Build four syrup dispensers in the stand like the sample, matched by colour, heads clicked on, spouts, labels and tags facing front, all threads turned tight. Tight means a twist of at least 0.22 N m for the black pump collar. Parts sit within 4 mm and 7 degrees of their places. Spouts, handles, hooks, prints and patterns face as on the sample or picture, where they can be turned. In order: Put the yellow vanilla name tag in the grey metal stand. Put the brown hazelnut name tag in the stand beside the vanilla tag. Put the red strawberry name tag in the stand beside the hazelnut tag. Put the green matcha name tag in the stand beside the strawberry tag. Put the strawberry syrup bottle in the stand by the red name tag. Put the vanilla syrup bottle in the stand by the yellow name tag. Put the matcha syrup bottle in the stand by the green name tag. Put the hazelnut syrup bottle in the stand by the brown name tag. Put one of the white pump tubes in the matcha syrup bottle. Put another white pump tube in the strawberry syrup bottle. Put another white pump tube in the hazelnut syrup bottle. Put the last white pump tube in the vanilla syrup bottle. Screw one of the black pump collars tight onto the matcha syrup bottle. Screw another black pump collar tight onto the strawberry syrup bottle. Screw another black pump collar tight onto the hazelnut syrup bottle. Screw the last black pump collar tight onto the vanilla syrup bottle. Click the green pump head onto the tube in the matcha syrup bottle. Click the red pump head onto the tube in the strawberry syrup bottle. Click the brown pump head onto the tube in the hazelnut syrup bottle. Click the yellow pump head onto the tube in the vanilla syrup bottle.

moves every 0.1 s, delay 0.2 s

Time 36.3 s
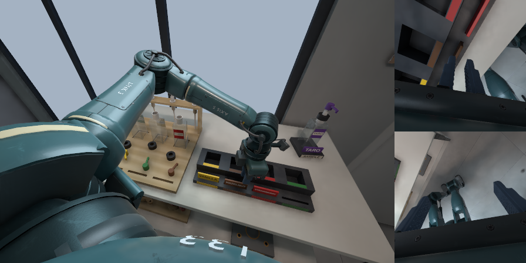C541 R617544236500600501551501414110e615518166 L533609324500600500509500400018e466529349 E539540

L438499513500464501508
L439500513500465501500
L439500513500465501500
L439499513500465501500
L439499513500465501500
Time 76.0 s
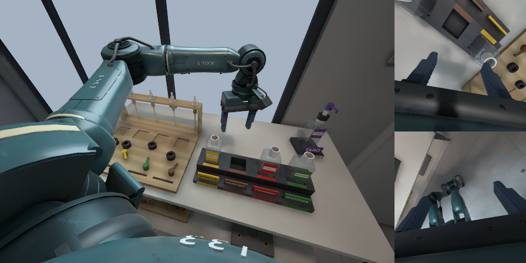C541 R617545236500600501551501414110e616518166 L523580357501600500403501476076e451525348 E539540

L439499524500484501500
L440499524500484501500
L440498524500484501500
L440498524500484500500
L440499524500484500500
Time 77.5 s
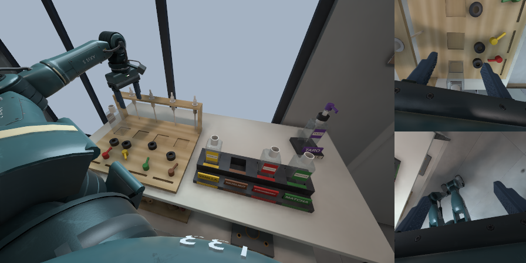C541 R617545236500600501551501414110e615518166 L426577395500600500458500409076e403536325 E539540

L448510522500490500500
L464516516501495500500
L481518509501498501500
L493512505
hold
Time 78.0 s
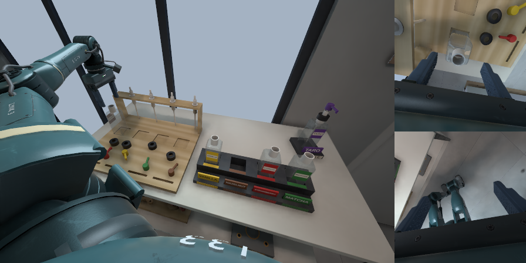C541 R617545236500600501551501414110e616518166 L402584404500600500473500404076e408535330 E539540

hold
hold
L501511500
L501524500
L500533500
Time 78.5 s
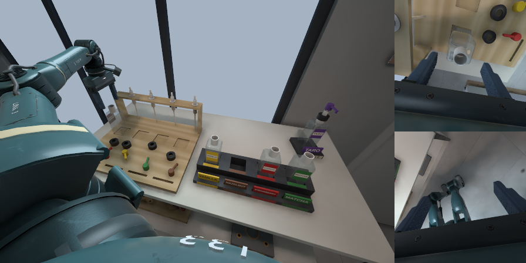C541 R617545236500600501551501414110e615518166 L402586405499600500473500404076e408536330 E539540

L500535500
L500529500
L501520500
L501510500
L500503500
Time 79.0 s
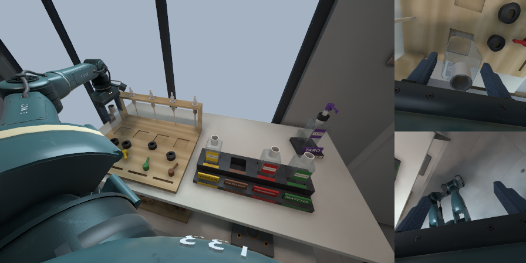C541 R617545236500600501551501414110e615518166 L402603405499600500472500404076e408538330 E539540

hold
L500500500500501500460
L500499500500501500460
L500499500500500500460
L500500500500500500460
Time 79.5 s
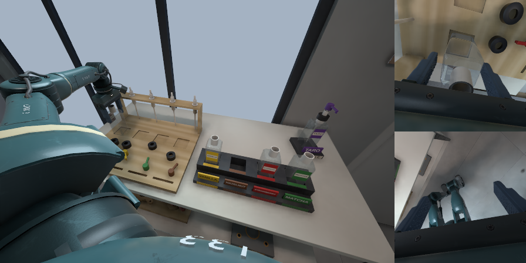C541 R617545236500600501551501414110e615518166 L402603405499600500472500404067e408538330 E539540

L500500500500500500460
L500500500500500500490
L500500500500500500490
L500500500500500500490
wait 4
L501489499
L505477498500499500500
L517470492500497500500
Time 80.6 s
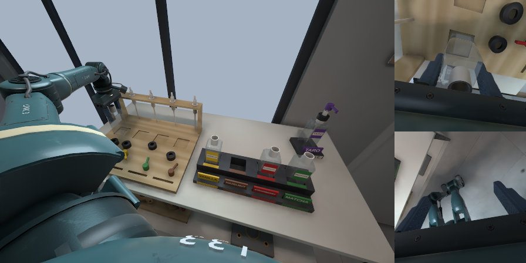C541 R617545236500600501551501414110e615518166 L402603405499600500472500404055e408538330 E539540

L532469486500495500500
L544471481500490500500
L551474478500486500500
L555477477500484500500
L556479476499483499500
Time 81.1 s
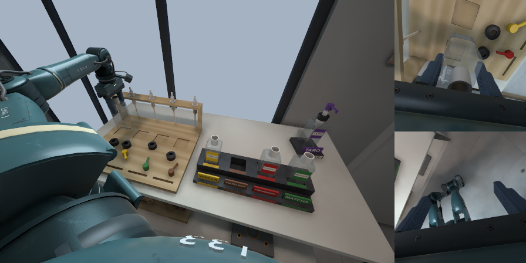C541 R617545236500600501551501414110e616518166 L418587398499600501483501401055e402536324 E539540

L558480475499482499500
L558481476499482499500
L557481476499483499500
L558481475500483500500
L558480475500483500500e520493517
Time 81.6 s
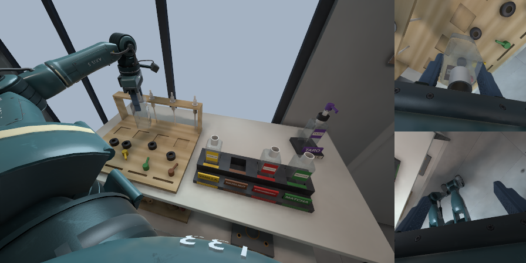C541 R617545236500600501551501414110e615518166 L449576385500600501516501401055e405535327 E539540

L557480476499483499500e524490519
L556481476499482499500e529489521
L556481476500482500500e532490521
L557480476500483500500e537487521
L557480476500483499500
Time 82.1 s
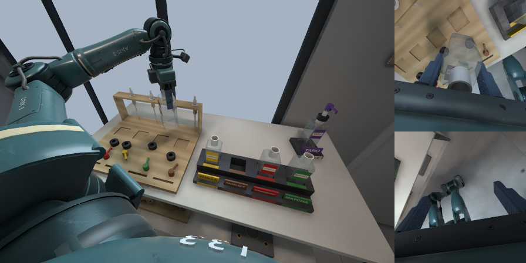C541 R617545236500600501551501414110e616518166 L480565371500600500547500412055e419531338 E539540

L556481476500482499500
L556482476500482500500e547483514
L557485475500483500500e548476509
L557490475500483499500e548477505
L555504477500482499500e546487503
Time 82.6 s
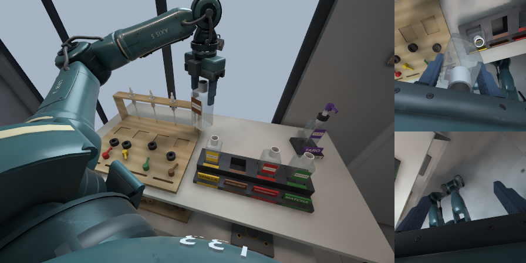C541 R617545236500600501551500414110e615518166 L515554356500600500575501434055e444521346 E539540

L552520478500482499500
L540539483500483500500
L526552489500484500500
L514560495500486499500
L505559498500489499500
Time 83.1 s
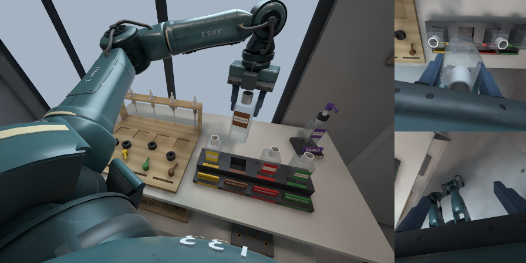C541 R617545236500600501551501414110e615518166 L539568345500600500592501461055e464521348 E539540

L501547500500494499500
L500531500500498500500
L499515500
hold
hold
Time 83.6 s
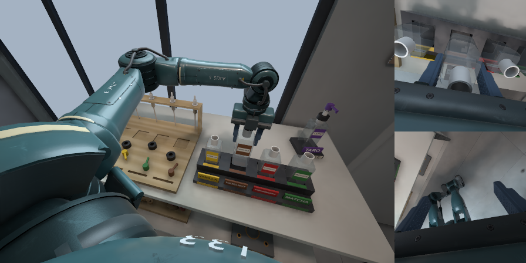C541 R617545236500600501551501414110e615518166 L541589345500600500596500471055e465531349 E539540

hold
L500506500
L500514500
L500521500
L500524500
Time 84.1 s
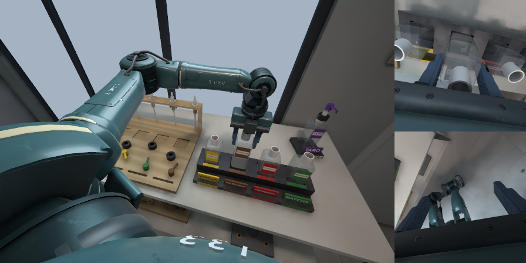C541 R617545236500600501551501414110e615518166 L540593345500600500596500471055e465532349 E539540

L500524500
L500520500
L500512500
hold
hold
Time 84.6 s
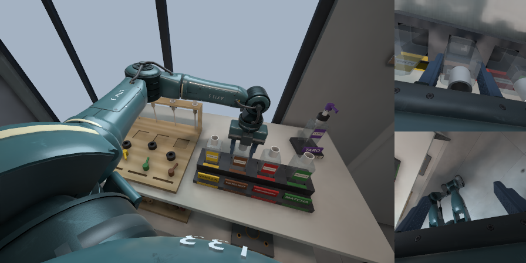C541 R617545236500600501551501414110e615518166 L540604345500600500596500471055e466537349 E539540

L500500500500500500513
hold
hold
hold
hold
hold
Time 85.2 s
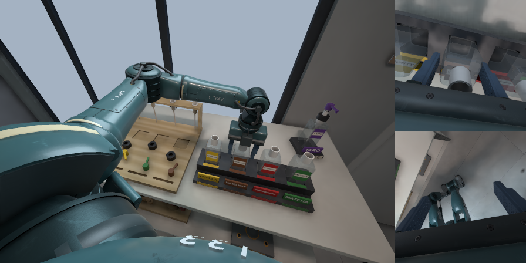C541 R617545236500600501551501414110e615518166 L540604345500600500596500471068e466537349 E539540

L500487500
L500474500
L500464500
L498460502
L492464512501500499500
L485471523503500499500
